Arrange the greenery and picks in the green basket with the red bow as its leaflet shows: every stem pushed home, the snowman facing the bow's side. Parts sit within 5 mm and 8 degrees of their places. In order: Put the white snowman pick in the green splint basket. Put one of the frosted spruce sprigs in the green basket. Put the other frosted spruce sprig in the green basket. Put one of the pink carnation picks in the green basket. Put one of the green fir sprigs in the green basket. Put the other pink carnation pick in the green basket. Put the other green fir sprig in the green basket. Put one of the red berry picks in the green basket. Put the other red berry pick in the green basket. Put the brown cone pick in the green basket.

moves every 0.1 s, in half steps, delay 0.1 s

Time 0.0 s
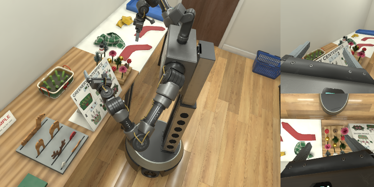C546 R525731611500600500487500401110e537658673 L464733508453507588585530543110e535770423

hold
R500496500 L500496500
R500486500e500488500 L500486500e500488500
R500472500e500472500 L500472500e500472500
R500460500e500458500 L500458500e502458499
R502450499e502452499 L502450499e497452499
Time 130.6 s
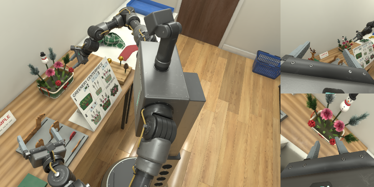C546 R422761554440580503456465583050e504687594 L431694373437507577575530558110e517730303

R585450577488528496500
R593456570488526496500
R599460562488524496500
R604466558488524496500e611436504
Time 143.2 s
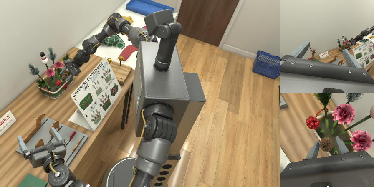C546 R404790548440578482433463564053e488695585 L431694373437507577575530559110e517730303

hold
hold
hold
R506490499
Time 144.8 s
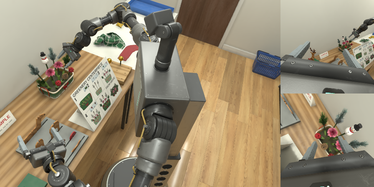C546 R407751542440578483433462564069e495680591 L431694373437507577575530559110e517730303

R497494498
R500500500
hold
hold
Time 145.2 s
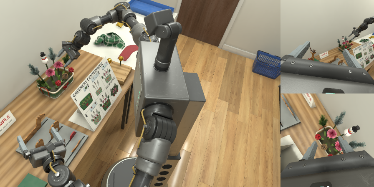C546 R406750541440578483433462564069e495679591 L431694373437507577575530559110e517730303

hold
hold
hold
hold
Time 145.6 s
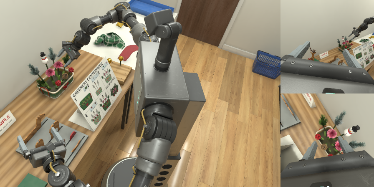C546 R406750542440578483433462564069e495679591 L431694373437507577575530559110e517730303

hold
hold
hold
hold
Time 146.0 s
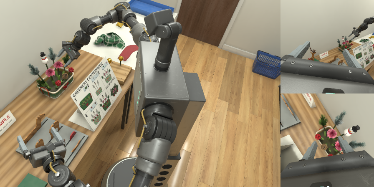C546 R406750542440578483433462564069e495679591 L431694373437507577575530559110e517730303

done
